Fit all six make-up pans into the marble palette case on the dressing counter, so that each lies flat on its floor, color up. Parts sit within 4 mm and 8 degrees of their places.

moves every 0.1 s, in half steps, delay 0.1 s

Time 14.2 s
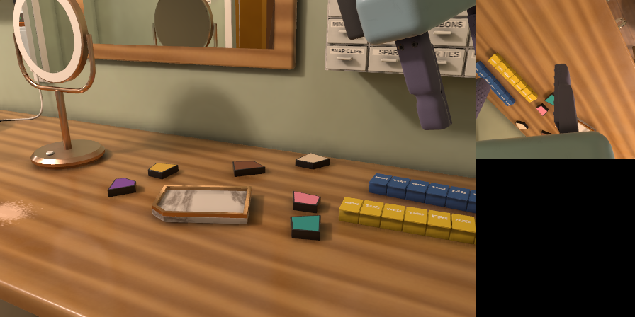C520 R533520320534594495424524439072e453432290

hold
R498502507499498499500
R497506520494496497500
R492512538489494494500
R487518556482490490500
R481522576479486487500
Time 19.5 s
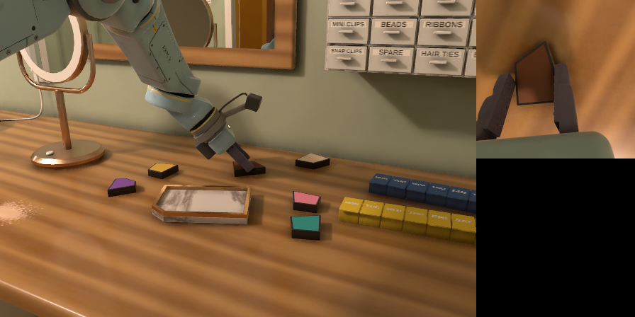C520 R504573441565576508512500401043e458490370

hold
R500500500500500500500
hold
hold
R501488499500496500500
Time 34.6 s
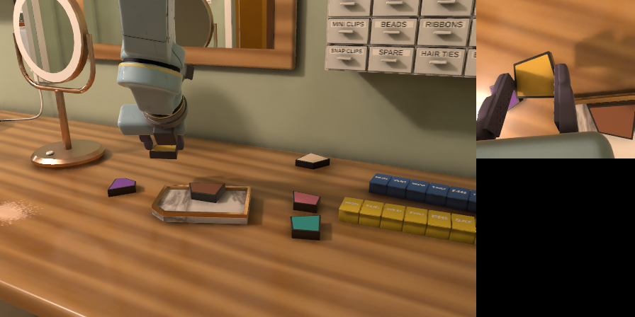C520 R472558430509576564599499488044e478466337

R506498478501538501500
R506500478500538500500
R505500476500538500500
R502500476500538500500
R503502477500538500500
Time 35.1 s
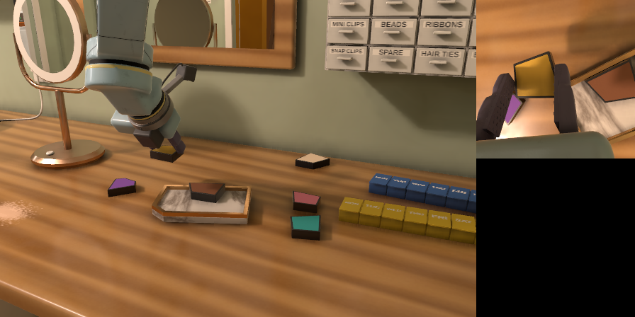C520 R473558424530576557588500453044e476464337

R502502479500538500500
R502502476500538500500
R499502476500538500500
R501502477500538500500e483500516
R502504479500538500500e484504518
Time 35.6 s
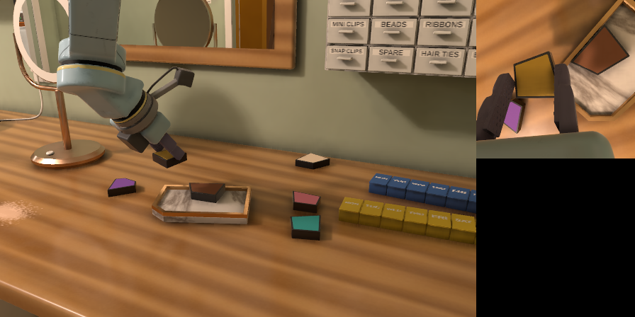C520 R474559417549576543566500425044e471463342

R502504479499538501500e482504519
R499504479497538500500e482504522
R498506477499538499500
R498508480500538500500
R499508482500538500500
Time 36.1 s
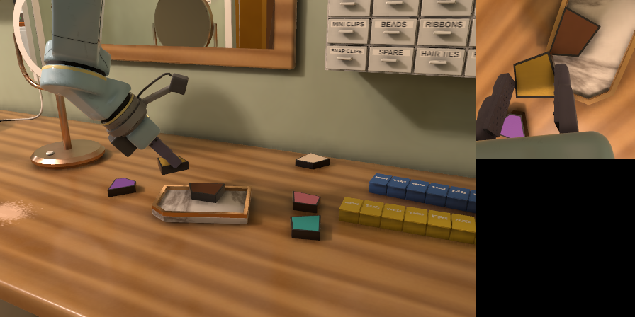C520 R474560411560577522535500406044e466464347

R501510480500538500500
R498512480500536500500
R499518484500530500500
R497520489500522500500e502522517
R499512496500512500500
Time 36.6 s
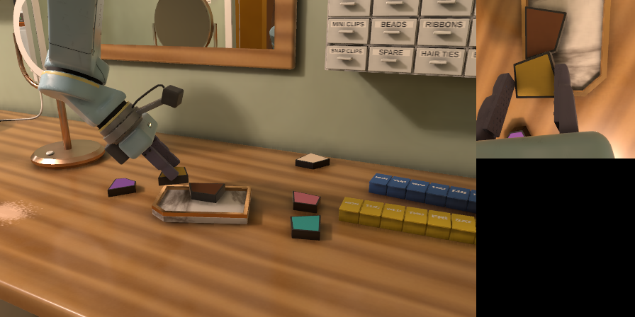C520 R474564407564577505507500400044e464467351

hold
R500500500
hold
hold
R499504499
R500508497497502500500
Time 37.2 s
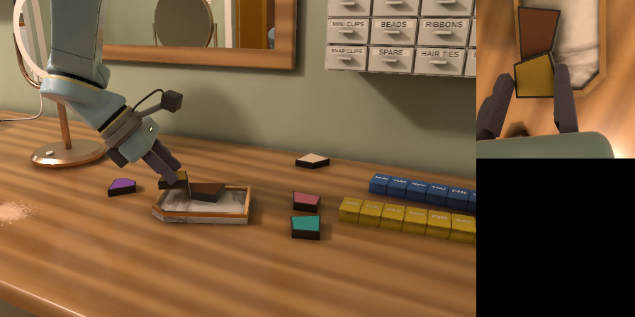C520 R473565407564577503504500400044e464469353

R501512499
R500512500500500500500
R500510500
R503508500
R504508502
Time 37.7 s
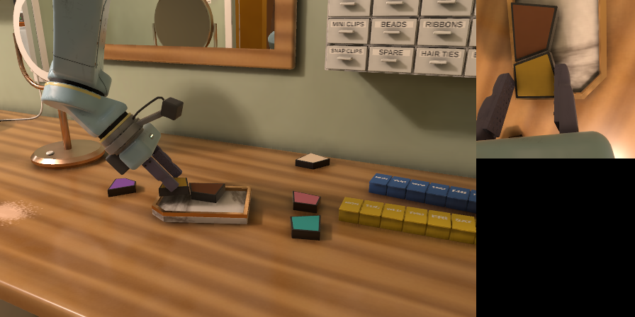C520 R474568406564577501503499400044e465471354

R503508500
R500508503
R498508504
R498506504
hold
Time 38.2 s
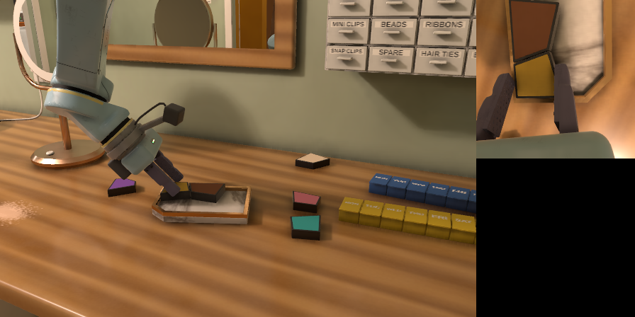C520 R474570407564577501503499400044e465472355

R500502500
hold
hold
R500502500500500500507
hold
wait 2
